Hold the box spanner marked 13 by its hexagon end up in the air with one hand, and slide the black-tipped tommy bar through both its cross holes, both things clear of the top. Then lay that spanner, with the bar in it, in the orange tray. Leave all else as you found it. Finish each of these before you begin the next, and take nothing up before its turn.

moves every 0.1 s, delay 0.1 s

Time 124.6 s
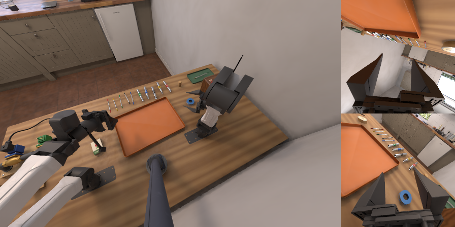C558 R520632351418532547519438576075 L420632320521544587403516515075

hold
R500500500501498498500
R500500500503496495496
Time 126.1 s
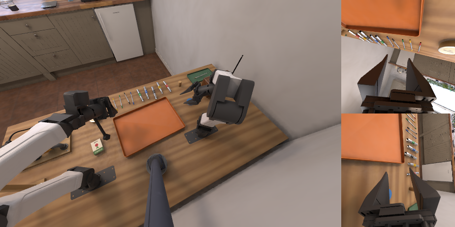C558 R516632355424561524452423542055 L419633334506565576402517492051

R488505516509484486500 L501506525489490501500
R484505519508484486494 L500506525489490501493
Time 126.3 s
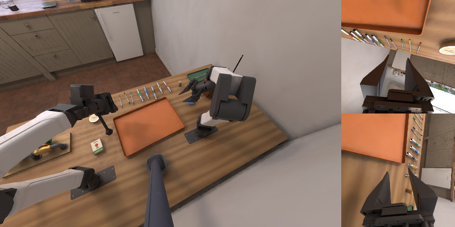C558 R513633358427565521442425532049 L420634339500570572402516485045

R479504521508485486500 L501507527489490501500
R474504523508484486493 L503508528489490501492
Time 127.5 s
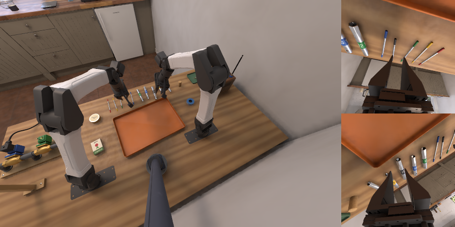C558 R474647377455587520412461472033 L424649368478589539414501449026

L499503500
hold
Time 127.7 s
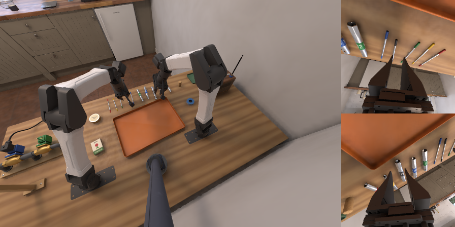C558 R473647378456587520412462472033 L423650369477589539415501448026

hold
R499503502502499500500
R496509504502498501500
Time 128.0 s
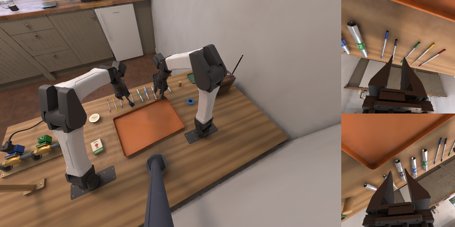C558 R473648378455587521412462471033 L423650369477589539415501448026

R492516506503498502500
R488521506504497503500
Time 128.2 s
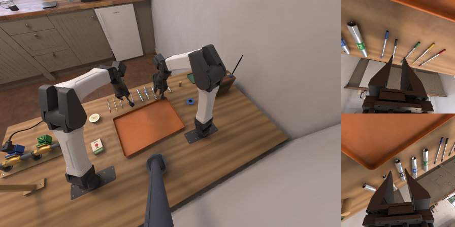C558 R472650379454586521413461470033 L423650369477589539415501448026

R488521506503497503500
R490519505502498503500
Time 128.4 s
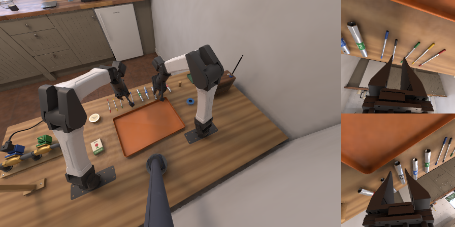C558 R470654380452585523414460468033 L423650369477589539415501448026

R492515503
R493513503501499501467
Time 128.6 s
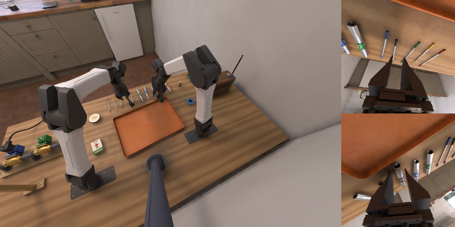C558 R469656380452585523414460467031 L423650369477589539415501448026

hold
R488508502
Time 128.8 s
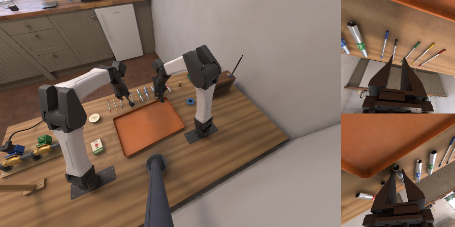C558 R469657381452584524415460466016 L423650369477589539415501448026

R505502498499501498500 L500500500500500500500
hold
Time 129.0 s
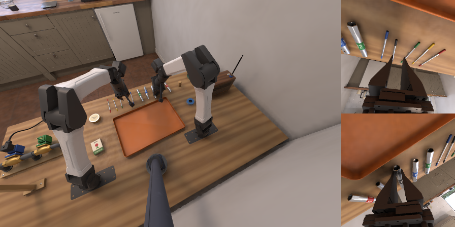C558 R468656382450583524415459466015 L423650369477589539415501448026

R509504495498501496500
hold
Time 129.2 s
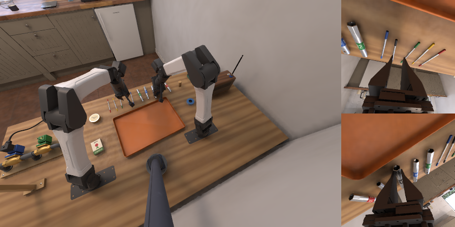C558 R468656382451583524415460466015 L423650369477589539415501448026

hold
R507497496
R506488496
R504475498
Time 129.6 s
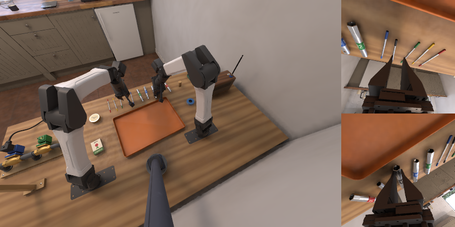C558 R469655381452585523414460467015 L423650369477589539415501448026

R502465499500499499500
R504461493501496499500
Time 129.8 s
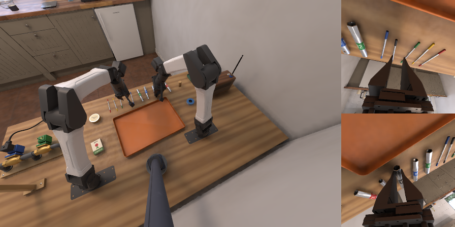C558 R470650381453585522414461468015 L423650369477589539415501448026

R508462483501492499500
R514471470501487499500
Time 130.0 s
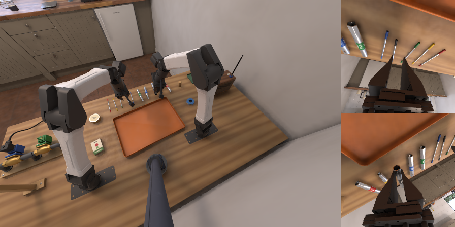C558 R471643379453586522414462465015 L423650369477589539415501448026

R518481460501483499500
R521489454501481498500
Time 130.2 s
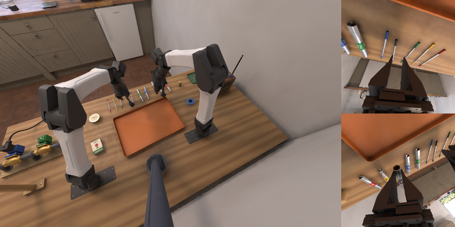C558 R474638373452586518417463458015 L423650369477589539415501448026

R523492453502480498500
R525493452502479499500
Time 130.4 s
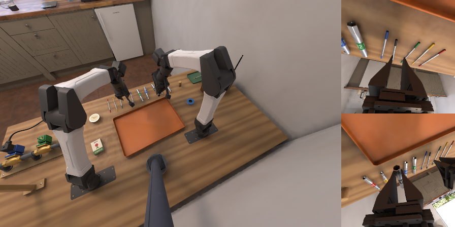C558 R478637365452587513422465448015 L423650369477589539415501448026

R524493452501479499500
R523493452501479499500
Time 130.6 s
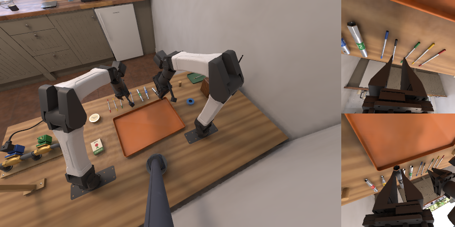C558 R483635356452587508429466438015 L423650369477589539415501448026

R522494455501480498500
R519495462501483499500
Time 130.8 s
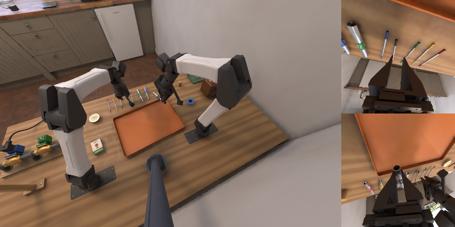C558 R487634347452588502438468429015 L423650369477589539415501448026

R515496471500487499500
R508497483500492500500
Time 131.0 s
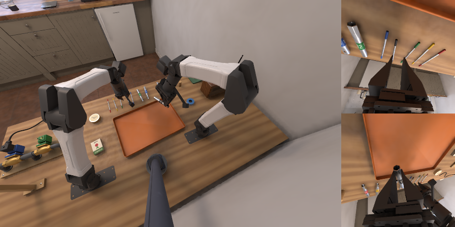C558 R491633341453588498445469423015 L423650369477589539415501448026

R504498492
hold
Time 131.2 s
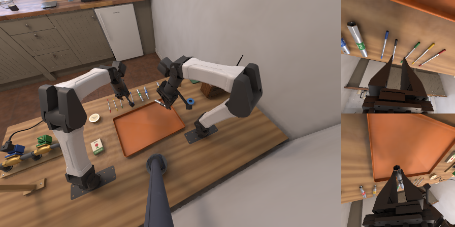C558 R492633338454589496448469421015 L423650369477589539415501448026

R500500498
L500501501
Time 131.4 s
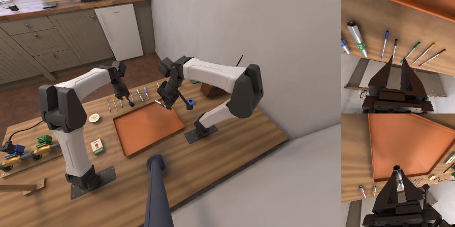C558 R492633338454589496448469420015 L423650369477589539415501448026

L501504505501500500500
L503508509502500500500
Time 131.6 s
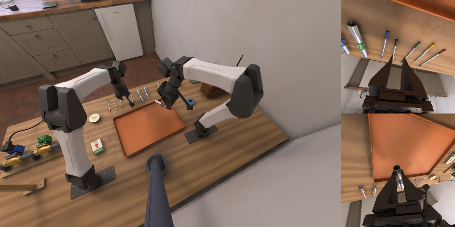C558 R492633338454589496448469420015 L423650369477589539415501448026

L502513512503500500500
L502515512503499500500
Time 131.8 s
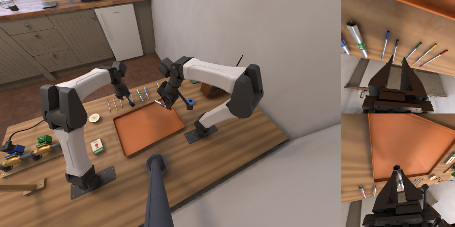C558 R492633338454589496448469420015 L424651370477589540415501448026

L501515509
L500515506
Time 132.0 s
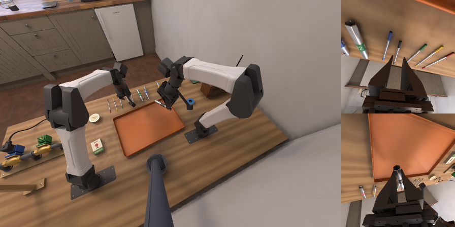C558 R492633338454589496448469420015 L424654373477588541415503448026

L500513504501500500500
L500509503
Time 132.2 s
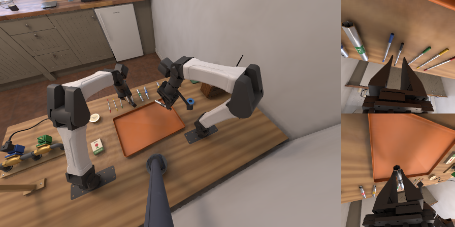C558 R492633338454589496448469420015 L424657373477588541415503448026

L500505502
hold
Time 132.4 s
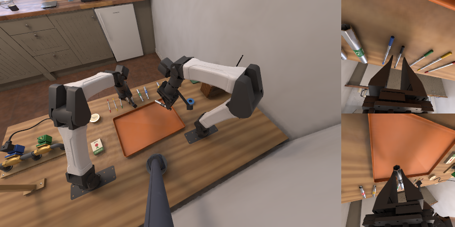C558 R492633338454589496448469420015 L424658374477588542415503448026

L500503501500500500474
hold
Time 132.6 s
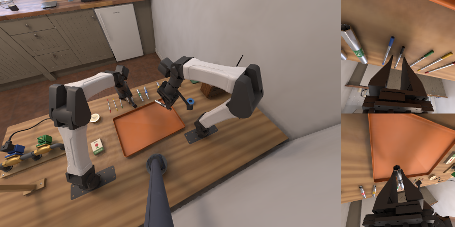C558 R492633338454589496448469420015 L424658374477588542415503448022

hold
hold
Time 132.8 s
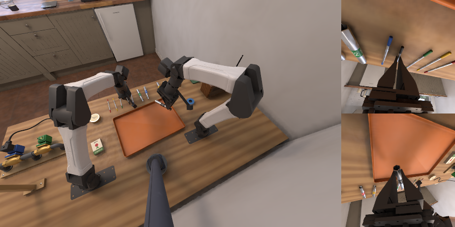C558 R492633338454589496448469420015 L424658373477588541415502447005

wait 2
L502493502
L502483502
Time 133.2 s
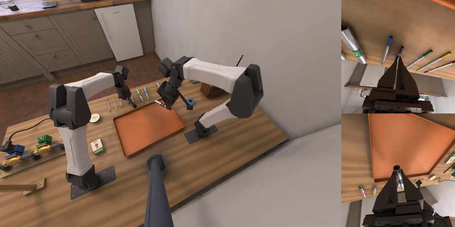C558 R492633338454589496448469420015 L424658374477588542415502447005

L501471502
L502463499500501499500
